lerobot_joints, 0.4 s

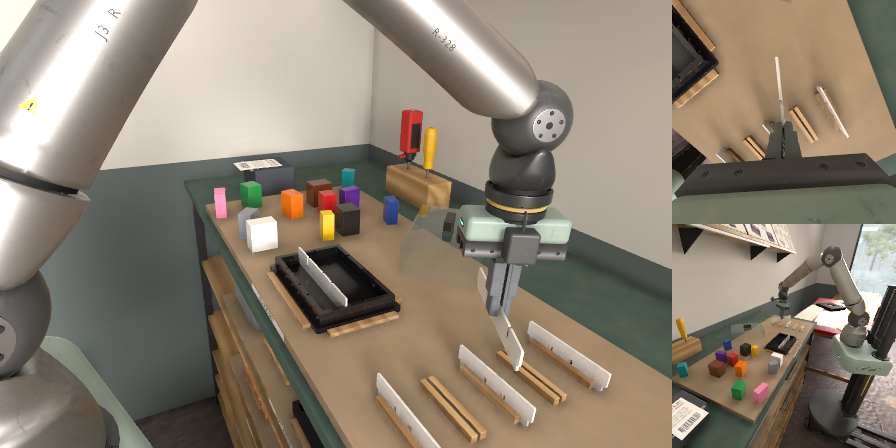R joints -1 32 -32 102 21 52 -81, 510 -206 101, 0 0 -100, 65 -76 0, 2. Torso joints 510. Base. Camera 37 -386 401, 66 64 -39, 70 -71 1
{"j1.pos": -1.0, "j2.pos": 31.8, "j3.pos": -32.5, "j4.pos": 102.0, "j5.pos": 20.8, "j6.pos": 52.2, "j7.pos": -81.4, "grip.pos": 2, "t1.pos": 509.7, "forward.pos": 0.0, "left.pos": 0.0, "turn_left.pos": 0.0}

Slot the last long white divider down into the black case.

{"j1.pos": -14.8, "j2.pos": 31.4, "j3.pos": -41.6, "j4.pos": 106.9, "j5.pos": 25.9, "j6.pos": 51.4, "j7.pos": -46.6, "grip.pos": 0, "t1.pos": 510.5, "forward.pos": -0.2, "left.pos": 0.1, "turn_left.pos": 0.0}
